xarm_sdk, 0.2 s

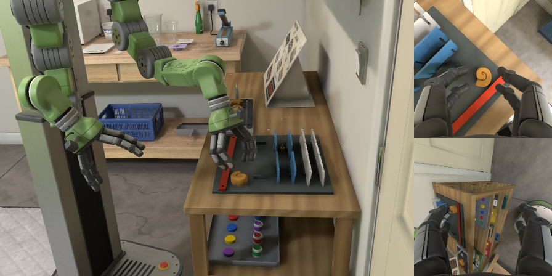R 335 -313 128, 56 22 -80, -73 -32 -60, 126, tips 18 -74 147, 18 74 147, -18 74 147, -18 -74 147. L 576 -105 73, 37 -22 -90, -52 -86 0, 49, tips 19 33 147, 18 -33 146, -18 -33 146, -18 33 147. Base. Camera 947 -1100 640, -38 82 -42, 92 39 -6
right.set_servo_cartesian([334.8, -313.5, 128.3, -143.1, -1.2, -67.2])
right.set_gripper_position(850)
right.move_thumb(18.4, -73.8, 146.7)
right.move_index(18.4, 73.7, 146.7)
right.move_middle(-18.4, 73.7, 146.7)
right.move_ring(-18.4, -73.6, 146.7)
left.set_servo_cartesian([575.7, -104.6, 73.0, 179.8, -25.4, -31.0])
left.set_gripper_position(334)
left.move_thumb(18.8, 32.9, 146.8)
left.move_index(18.4, -32.6, 146.2)
left.move_middle(-18.4, -32.8, 146.3)
left.move_ring(-18.4, 33.1, 146.6)
base.move(0.0, 0.0, 0.0)

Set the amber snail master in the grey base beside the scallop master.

right.set_servo_cartesian([334.9, -313.6, 128.3, -143.1, -1.2, -67.2])
right.move_index(18.4, 73.6, 146.7)
left.set_servo_cartesian([575.8, -104.9, 71.1, 179.8, -24.3, -30.9])
left.set_gripper_position(335)
left.move_thumb(18.8, 33.2, 146.8)
left.move_index(18.4, -32.9, 146.2)
left.move_middle(-18.4, -33.2, 146.3)
left.move_ring(-18.4, 32.8, 146.6)
